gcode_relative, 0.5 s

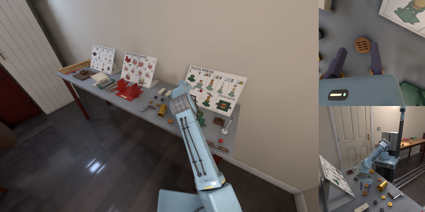R 811 129 50, 46 8 -88, 18 -98 1, 55. Base. Camera 24 195 641, 75 9 -65, 12 -99 0

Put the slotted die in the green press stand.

G91 G1 X-0.6 Y4.7 Z-26.7 A0.5 B-0.4 C0.0 S55.0
